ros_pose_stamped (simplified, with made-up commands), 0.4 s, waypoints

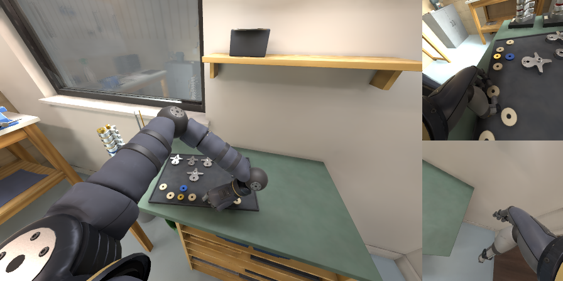R 515 -359 278, 0 0 -100, 100 0 0, 96, tips 15 -12 123, 21 106 124, 4 106 125, -13 107 122, -28 104 102. L 415 201 18, 22 30 -93, 79 -61 0, 15, tips 17 -25 107, 17 -66 108, 6 -44 65, -10 -41 58, -22 -40 52. Base. Head 30 36. Camera 126 44 554, 69 41 -59, 51 -86 0
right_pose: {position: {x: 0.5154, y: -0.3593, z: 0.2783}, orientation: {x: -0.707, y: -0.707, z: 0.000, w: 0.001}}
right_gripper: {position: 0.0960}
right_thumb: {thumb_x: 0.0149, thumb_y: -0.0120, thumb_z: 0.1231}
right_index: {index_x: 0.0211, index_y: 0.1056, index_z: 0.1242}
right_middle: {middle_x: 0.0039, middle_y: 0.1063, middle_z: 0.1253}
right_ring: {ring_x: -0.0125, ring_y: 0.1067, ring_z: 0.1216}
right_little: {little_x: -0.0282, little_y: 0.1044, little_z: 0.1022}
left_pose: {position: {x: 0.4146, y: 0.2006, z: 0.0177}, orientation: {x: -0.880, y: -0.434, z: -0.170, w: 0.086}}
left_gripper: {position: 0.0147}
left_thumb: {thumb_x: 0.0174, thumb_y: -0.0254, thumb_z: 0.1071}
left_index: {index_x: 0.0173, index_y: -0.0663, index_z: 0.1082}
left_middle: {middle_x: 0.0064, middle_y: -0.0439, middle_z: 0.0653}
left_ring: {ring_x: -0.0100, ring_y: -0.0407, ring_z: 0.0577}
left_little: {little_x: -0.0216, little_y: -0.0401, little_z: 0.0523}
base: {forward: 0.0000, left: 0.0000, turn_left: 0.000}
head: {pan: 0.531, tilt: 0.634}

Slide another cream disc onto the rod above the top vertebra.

right_pose: {position: {x: 0.5150, y: -0.3594, z: 0.2786}, orientation: {x: -0.707, y: -0.707, z: 0.000, w: 0.000}}
left_pose: {position: {x: 0.4262, y: 0.2236, z: 0.0596}, orientation: {x: -0.890, y: -0.415, z: -0.172, w: 0.074}}
left_gripper: {position: 0.0000}
left_thumb: {thumb_x: 0.0174, thumb_y: -0.0328, thumb_z: 0.1037}
left_index: {index_x: 0.0186, index_y: -0.0580, index_z: 0.1045}
left_middle: {middle_x: 0.0065, middle_y: -0.0448, middle_z: 0.0629}
left_ring: {ring_x: -0.0100, ring_y: -0.0409, ring_z: 0.0573}
left_little: {little_x: -0.0215, little_y: -0.0408, little_z: 0.0514}
head: {pan: 0.530, tilt: 0.633}
